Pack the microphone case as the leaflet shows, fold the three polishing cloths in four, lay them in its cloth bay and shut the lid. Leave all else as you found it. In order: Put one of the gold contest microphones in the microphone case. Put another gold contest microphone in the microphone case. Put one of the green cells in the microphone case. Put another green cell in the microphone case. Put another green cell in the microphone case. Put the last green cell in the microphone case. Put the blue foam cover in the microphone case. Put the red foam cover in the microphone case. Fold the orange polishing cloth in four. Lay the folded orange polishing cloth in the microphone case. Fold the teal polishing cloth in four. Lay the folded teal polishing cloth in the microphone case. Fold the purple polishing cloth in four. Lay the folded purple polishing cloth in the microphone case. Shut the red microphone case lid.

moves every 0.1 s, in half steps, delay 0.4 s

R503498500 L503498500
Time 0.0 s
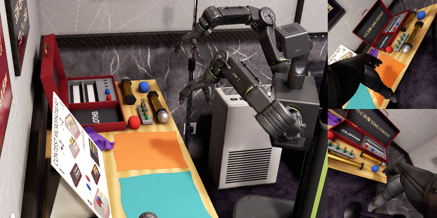C528 R528677708500600500402500520081t513490603i518589604m503590605r489590602l476588586e615646744 L533685609500600500598500480081t513510603i518411604m503410605r489410602l476412586e588662538

R503500500 L503500500
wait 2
Re498494501 Le499494498
Re498488504 Le498492497
hold
Re498486504 Le498490497
Re498484504 Le498486497
Re496480505 Le497484495
Re497478507 Le497484495
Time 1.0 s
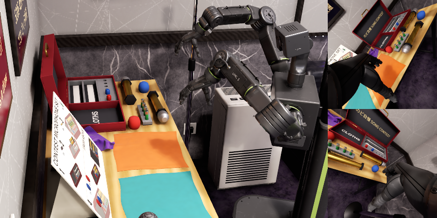C528 R528677708500600500402500520081t513490603i518589604m503590605r489590602l476588586e615645744 L533685609500600500598500480081t513510603i518411604m503410605r489410602l476412586e588661538

Re496478505 Le497482495
Re496476505 Le497480495
Re495474506 Le495478493
Re495472506 Le495478493
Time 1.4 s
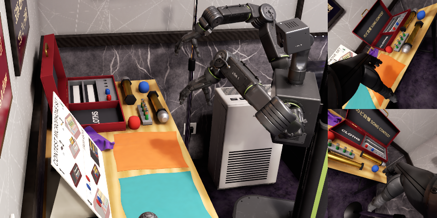C528 R528677708500600500402500520081t513490603i518589604m503590605r489590602l476588586e615642745 L533685609500600500598500480081t513510603i518411604m503410605r489410602l476412586e588659537

Re495468506 Le495476493
Re495468506 Le495474493
Re493466507 L502500499e494472495
Re492464506 Le493472493
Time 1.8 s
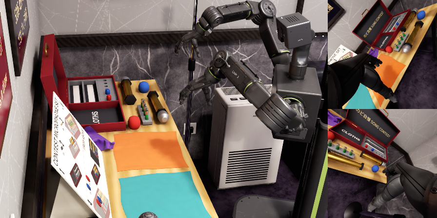C528 R528677708500600500402500520081t513490603i518589604m503590605r489590602l476588586e615638746 L533685609500600500598500480081t513510603i518411604m503410605r489410602l476412586e587656536

Re492462506 Le493470493
Re489460505 L503500500e492468496
Re489460505 Le492466496
R503500500e488460504 Le492466496
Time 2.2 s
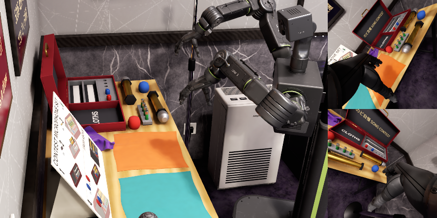C528 R528677708500600500402500520081t513490603i518589604m503590605r489590602l476588586e614632747 L533686609500600500598500481081t513510603i518411604m503410605r489410602l476412586e587652535

Re488460504 Le492466496
Re485460503 Le490466497
Re485460503 Le490466497
Re484460502 Le489466498
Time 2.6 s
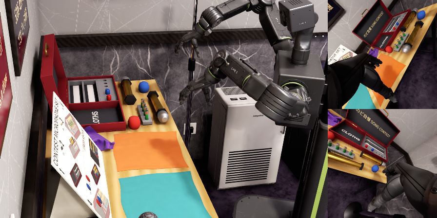C528 R528677708500600500402500520081t513490603i518589604m503590605r489590602l476588586e613625749 L533686609500600500598500481081t513510603i518411604m503410605r489410602l476412586e585646534

Re484460502 Le489464498
Re481460501 Le488464501
Re481460501 Le488462501
Re480462500 Le488462501
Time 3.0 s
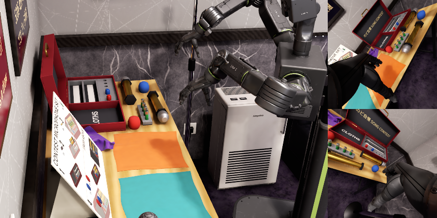C528 R528677708500600500402500520081t513490603i518589604m503590605r489590602l476588586e611618749 L533686609500600500598500481081t513510603i518411604m503410605r489410602l476412586e584640533

Re480462500 Le487462502
Re477464499 Le487462502
Re477464499 Le485462503
Re477466499 Le485462503
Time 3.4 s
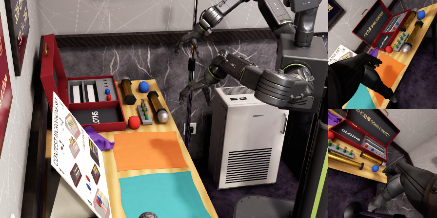C528 R528677708500600500402500520081t513490603i518589604m503590605r489590602l476588586e608611750 L533686609500600500598500480081t513510603i518411604m503410605r489410602l476412586e582634533

Re477466499 Le483462504
Re476468500 Le482462506
Re474468499 Le482460506
Re474470499 Le481462508
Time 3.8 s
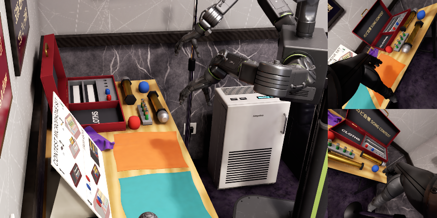C528 R528678708500600500402500520081t513490603i518589604m503590605r489590602l476588586e604604750 L533686609500600500598500481081t513510603i518411604m503410605r489410602l476412586e580627533

Re476472500 Le481462508
Re476474500 L503498500e481464508
Re476476500 Le480464510
Re476478500 Le480466510
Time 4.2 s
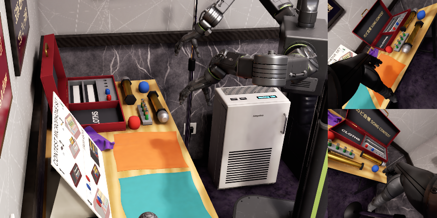C528 R528677708500600500402500520081t513490603i518589604m503590605r489590602l476588586e600598750 L533686609500600500598500481081t513510603i518411604m503410605r489410602l476412586e577621534

Re476480500 Le480466510
Re476480500 Le478468511
Re476480500 Le479466512
R503498500e477482499 Le479468512
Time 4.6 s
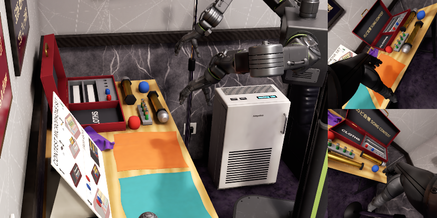C528 R528677708500600500402500520081t513490603i518589604m503590605r489590602l476588586e596593750 L533686609500600500598500480081t513510603i518411604m503410605r489410602l476412586e574614535

Re478484501 L503498500e479470512
Re480484500 Le479472512
Re480486500 Le481474511
Re484488499 Le484478512
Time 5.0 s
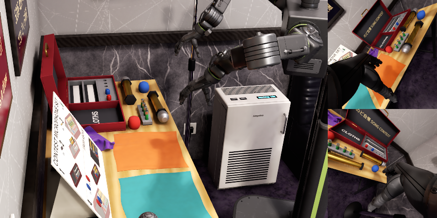C528 R528677708500600500402500520081t513490603i518589604m503590605r489590602l476588586e592589750 L533686609500600500598500480081t513510603i518411604m503410605r489410602l476412586e571608537

Re486492498 Le485482510
R503498500e487492499 L503496500e489484508
Re489492498 Le489484508
Re489492498 Le489486508
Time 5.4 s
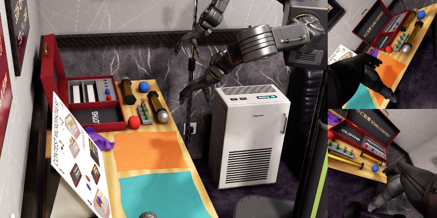C528 R528677708500600500402500520081t513490603i518589604m503590605r489590602l476588586e589586750 L533686609500600500598500481081t513510603i518411604m503410605r489410602l476412586e567603539

hold
Re492496499 Le492490506
hold
Re494494499 Le492490506
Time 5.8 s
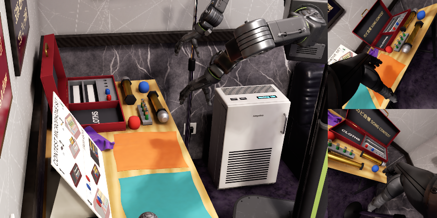C528 R528677708500600500402500520081t513490603i518589604m503590605r489590602l476588586e587585750 L533686609500600500598500481081t513510603i518411604m503410605r489410602l476412586e565600541

R503498500
hold
hold
hold
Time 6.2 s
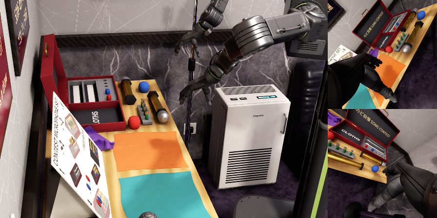C528 R528677708500600500402500520081t513490603i518589604m503590605r489590602l476588586e586584750 L533686609500600500598500481081t513510603i518411604m503410605r489410602l476412586e564599542

hold
Re497500500 L503498500e497496502
R503500500 Le495494503
Re493498497 L503500500e491492509
Re490496497 Le490490510
Re488492497 Le487486512
Re487492495 Le485484513
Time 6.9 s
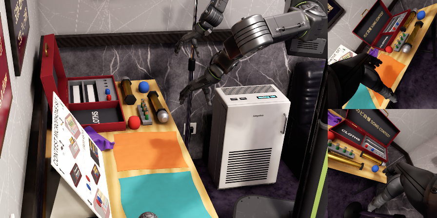C528 R528677708500600500402500520081t513490603i518589604m503590605r489590602l476588586e585584750 L533685609500600500598500481081t513510603i518411604m503410605r489410602l476412586e563598542

Re487492495 Le484482516
Re487492495 Le486482515
Re487490495 Le486480518
Re487490492 Le487482516
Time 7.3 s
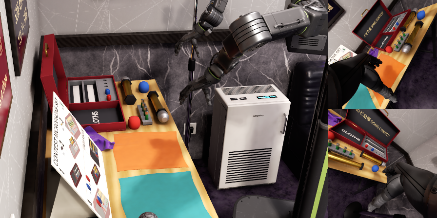C528 R528677708500600500402500520081t513490603i518589604m503590605r489590602l476588586e584583750 L533686609500600500598500481081t513510603i518411604m503410605r489410602l476412586e562596543

R503498500e490492493 L503498500e489484515
Re491492494 Le491488511
Re494494495 Le493488510
hold
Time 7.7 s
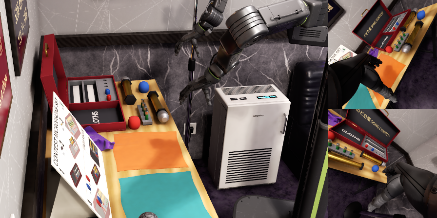C528 R528677708500600500402500520081t513490603i518589604m503590605r489590602l476588586e582581749 L533686609500600500598500481081t513510603i518411604m503410605r489410602l476412586e560593546

Re498498497 Le496494505
hold
hold
hold
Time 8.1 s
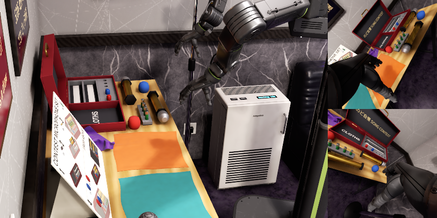C528 R528677708500600500402500520081t513490603i518589604m503590605r489590602l476588586e580579748 L533686609500600500598500480081t513510603i518411604m503410605r489410602l476412586e558591548

hold
B502500506
B506500518
B510500532
B514500544
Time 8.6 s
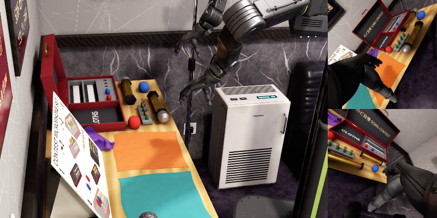C528 R528677708500600500402500520081t513490603i518589604m503590605r489590602l476588586e580579748 L533686609500600500598500480081t513510603i518411604m503410605r489410602l476412586e558590549

B518500555
B521501564
B523501571
B524501574
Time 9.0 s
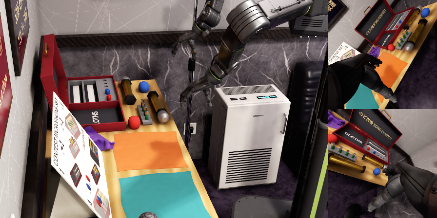C528 R524677703500600500401500515081t513490603i518589604m503590605r489590602l476588586e573579745 L533685604500600500599500485081t513510603i518411604m503410605r489410602l476412586e561590545

B524501575
B523501574
B522501570
B520501562
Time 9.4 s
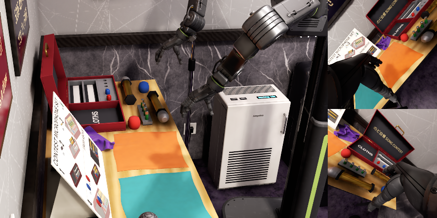C528 R506677680500600500400500496081t513490603i518589604m503590605r489590602l476588586e547579731 L533686584500600500600500504081t513510603i518411604m503410605r489410602l476412586e572590532

B517500553
B514500542
B510500530
B505500516
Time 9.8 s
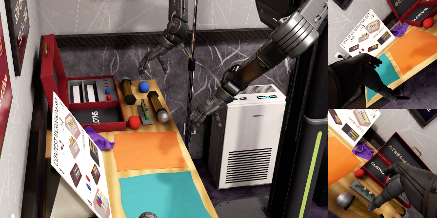C528 R491677649500600500403500474081t513490603i518589604m503590605r489590602l476588586e520579708 L539686562500600500597500526081t513510603i518411604m503410605r489410602l476412586e588590519

B504498505
B509495500
B520489500
B530484500
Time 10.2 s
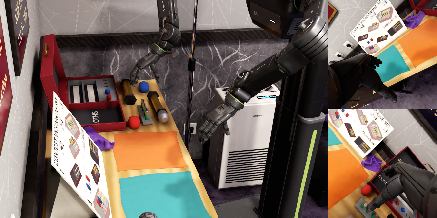C528 R486677630500600500408500462081t513490603i518589604m503590605r489590602l476588586e506579692 L545686549500600500592500538081t513510603i518411604m503410605r489410602l476412586e599590514

L488502501 B539479501
B545476501
B548474501
B547474501
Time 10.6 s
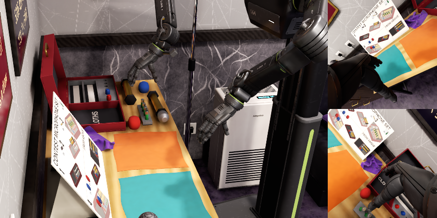C528 R482676629499600500408500461081t513490603i518589604m503590605r489590602l476588586e501579691 L542685549499600500592501539081t513510603i518411604m503410605r489410602l476412586e595590514

B545476501
B540479501
B533483501
B523487500
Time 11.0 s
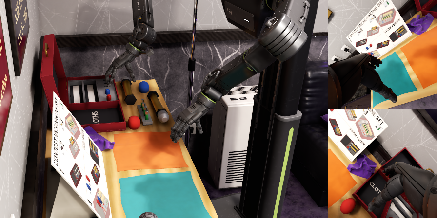C528 R459678630500600500408501461081t513490603i518589604m503590605r489590602l476588586e480579693 L519686551500600500592500540081t513510603i518411604m503410605r489410602l476412586e574590516

B513492500
hold
hold
hold
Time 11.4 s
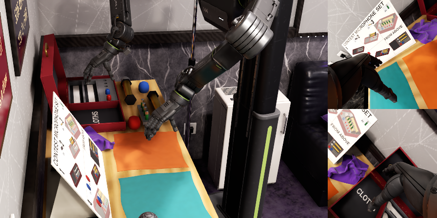C528 R440678632500600500408500460081t513490603i518589604m503590605r489590602l476588586e460579694 L500685553500600500592500540081t513510603i518411604m503410605r489410602l476412586e556590517

hold
R494502499
hold
hold
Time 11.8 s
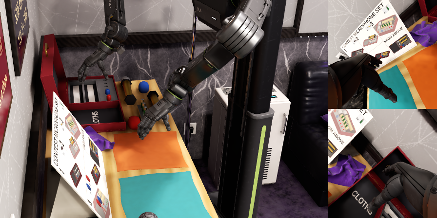C528 R436677633500600500408500460081t513490603i518589604m503590605r489590602l476588586e456579695 L497685553500600500592500540081t513510603i518411604m503410605r489410602l476412586e552590518

hold
hold
hold
hold
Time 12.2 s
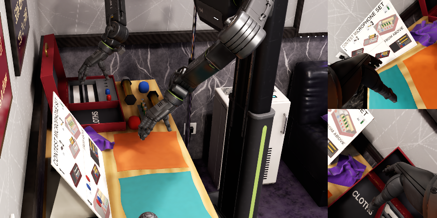C528 R436677632500600500408500460081t513490603i518589604m503590605r489590602l476588586e456579694 L497686553500600500592500540081t513510603i518411604m503410605r489410602l476412586e552590518

hold
R536512523500502500500t500502501i500498501m500498500r500498500l500499501e502532533
R573526547500506500500t500506502i500497501r500496500l500497502e508566570
R598534565500508500500t500502501i500498501r500498500l500499501e517590593
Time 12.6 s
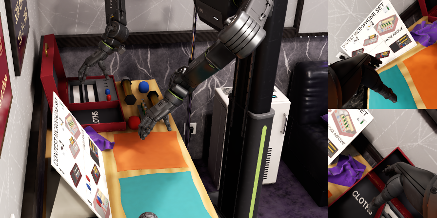C528 R437677632500600500408500460081t513490603i518589604m503590605r489590602l476588586e456579695 L497685553500600500592500540081t513510603i518411604m503410605r489410602l476412586e552590518

R603536572498508501500t500504501i500496501m500497500r500496500l500497502e529596595
R603536572498508501500t500513502i500491502m500495500e538596588
R602538570500508500500t500504500i500497500r500496500l500497502e546592582
R603538569500508500500i500502499m500495500r500497500l500497501e547580570
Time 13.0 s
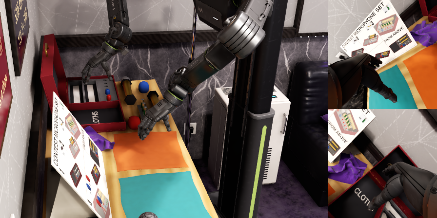C528 R441679635500600501408500461081t513492604i518587605m503588605r490588602l476587586e457584700 L497686553500600500592500540081t513510603i518411604m503410605r489410602l476412586e552590518

R603538569500508500500t500499499i500505498m500495500r500495500l500496502e550570563
R605538568499508498500i500505498l500498501e553566558
R605538568499508498500t500504500i500501498m500495500r500495500l500498501e562566559
R598540565500508500500t500501500i500499499m500499500r500498500l501500500e569564559
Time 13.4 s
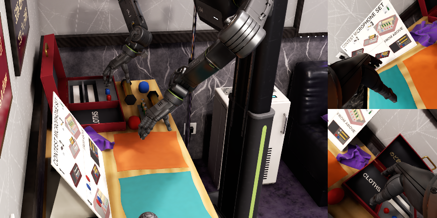C528 R459686647500600500406500466067t513501606i517577607m503584605r490584602l476584588e463600715 L497685553500600500592500540081t513510603i518411604m503410605r489410602l476412586e552590518

R591540558500508500500t500509500i500502499m500498500l500499500e578562557
R574542548500506500500t500501500i500503499m500498500r500498500l500498501e570552543
R559544539500504500500t500502500i500499499m500497500r500497500e554542528
R542546524e539534514
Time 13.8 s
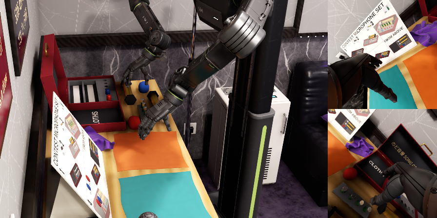C528 R478692658500600500404500471066t513501605i517580607m503578605r490579602l477579590e472612726 L497685553500600500592500540081t513510603i518411604m503410605r489410602l476412586e552590518

R530548515i500496500m500498500r500498500l500498501e533532506
R520550508t500499500m500499500e533532501
R516548506t500508500i500495501m500497500e530530501
R512534503t500500499i500499500m500499500e522520499
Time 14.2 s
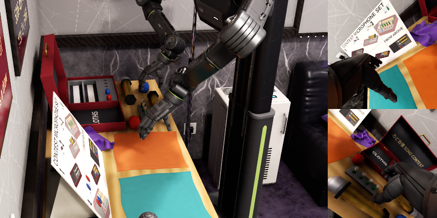C528 R491700667500600500403500474061t513504605i517580606m503576605r490576602l477577591e485622734 L497685553500600500592500540081t513510603i518411604m503410605r489410602l476412586e552590518

R507516503t500504500i500498500m500498500
Rt500497500m500501500
hold
hold
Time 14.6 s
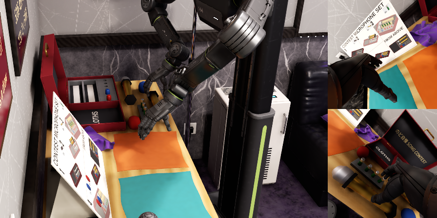C528 R496708669500600500403500475057t513505605i517576606m503574605r490574602l477575592e490628735 L497685553500600500592500540081t513510603i518411604m503410605r489410602l476412586e552590518

R502516499
R502534499
R503548500
R501550502500502500500
R500550500
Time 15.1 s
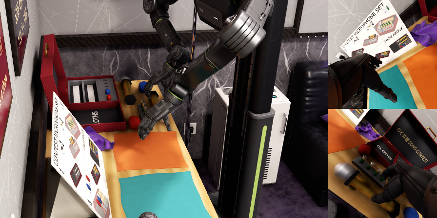C528 R496711669500600500403500475055t513506605i517574606m504574605r490574602l477575592e492629735 L497685553500600500592500540081t513510603i518411604m503410605r489410602l476412586e551590518

R500548500
R502532499
R503516500
hold
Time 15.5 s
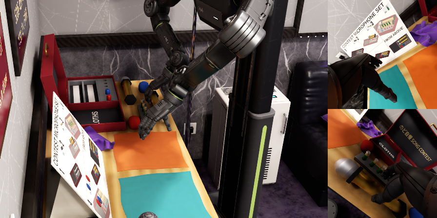C528 R496718669500600500403500475056t513506605i517574606m504574605r490574602l477575592e493632732 L497685553500600500592500540081t513510603i518411604m503410605r489410602l476412586e551590518

hold
hold
Rt500504499i500496499m500495500r500494500l500495500
Rt500509499i500491499m500489500r500489500l500489500
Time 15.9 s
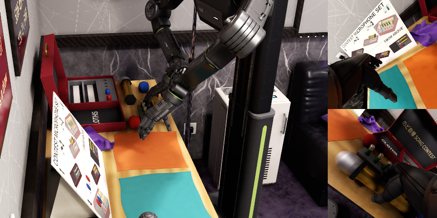C528 R496724668500600500403500475055t513506605i517574606m503573605r490574602l477575592e494635730 L497685553500600500592500540081t513510603i518411604m503410605r489410602l476412586e551590518

Rt500511500i500489500m500488500r500488500l500489500
Rt500512500i500488500m500488500r500488500l500490500
Rt500501500i500499500m500501500r500496500l500497500
Rt501509498i500499499m500501499
Rt502520495i500494498m500498498
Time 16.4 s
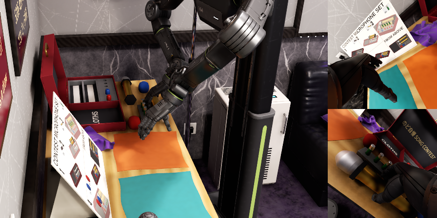C528 R496724669500600500403500475047t513509604i517569605m504568605r490569602l477569592e494635730 L497685553500600500592500540081t513510603i518411604m503410605r489410602l476412586e551590518

Rt502528491i500488497m500494498r500498499
Rt502524492r500494499
Rt502526491i500483496m500489498l500496500
Ri500482496l500495500
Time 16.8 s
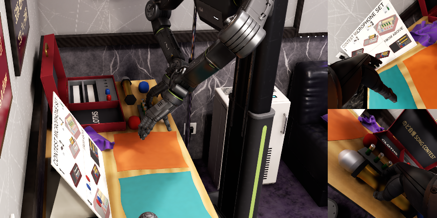C528 R496724669500600500403500475034t513515604i517562605m504562605r490560602l477562592e494635730 L497685553500600500592500540081t513510603i518411604m503410605r489410602l476412586e551590518

Rt500526491m500489498l500495500
Rr501495499
hold
hold
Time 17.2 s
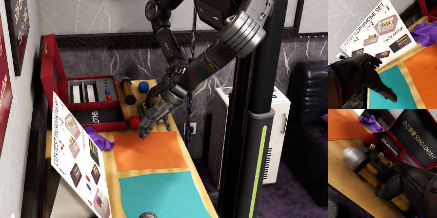C528 R496725669500600500403500475028t515521603i517562605m503561605r489560602l477561592e494635730 L497685553500600500592500540081t513510603i518411604m503410605r489410602l476412586e551590518

Rt499528490l501498500
hold
hold
hold
hold
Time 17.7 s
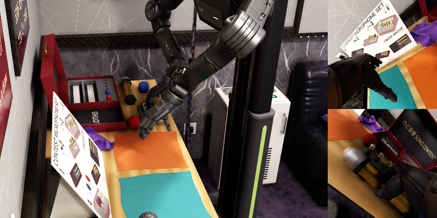C528 R496724669500600500403500475028t515519604i518560605m503559605r490559602l477557592e494635730 L497685553500600500592500540081t513510603i518411604m503410605r489410602l476412586e551590518

R503496500
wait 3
R502476503t498528490m501491497r500496499
R502456503e486478515
R500440503
R500436503
R493438505
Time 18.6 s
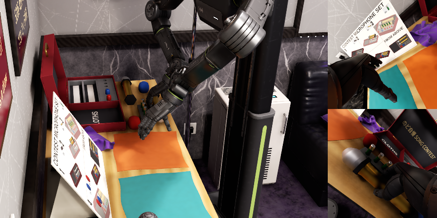C528 R496724669500600500403500475028t515519604i518560605m503559605r490559602l477557592e494635730 L497685553500600500592500540081t513510603i518411604m503410605r489410602l476412586e551590518

R484444509
R454460518
R425474526
R404486534
